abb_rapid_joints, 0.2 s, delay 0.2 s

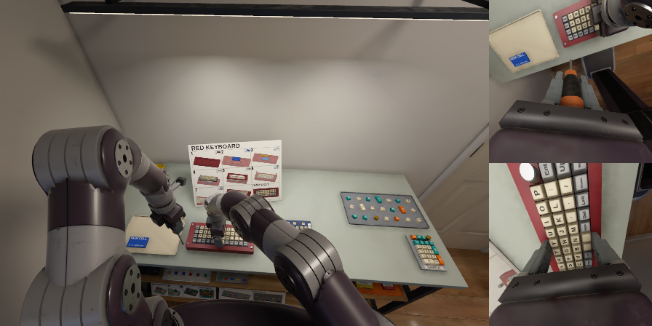R joints -40 70 28 42 0 40 -50, 449 131 903, 0 -1 -100, -100 0 0, 76. L joints 12 8 36 109 0 27 138, 365 255 1113, 0 0 -100, -49 -87 0, 30. Torso joints 892. Base. Head 4 45. Camera 23 7 1769, 70 4 -71, 6 -100 0
T_ROB_R: MoveAbsJ [-39.5,70.0,28.2,41.6,-0.3,40.5,-50.0], vmax, fine, tool0;
T_ROB_R: g_MoveTo 76.3;
T_ROB_L: MoveAbsJ [12.2,8.1,35.6,109.4,0.3,26.9,138.0], vmax, fine, tool0;
T_ROB_L: g_MoveTo 30.2;
Set_torso [891.5];
Set_base [0.0,0.0,0.0];
Set_head [3.5,45.5];

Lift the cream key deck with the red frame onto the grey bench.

T_ROB_R: MoveAbsJ [-39.5,70.5,28.1,41.3,-0.3,40.4,-49.9], vmax, fine, tool0;
T_ROB_R: g_MoveTo 36.3;
T_ROB_L: MoveAbsJ [12.2,8.2,35.5,109.3,0.3,27.0,138.0], vmax, fine, tool0;
T_ROB_L: g_MoveTo 0.0;
Set_base [-0.1,0.0,0.0];
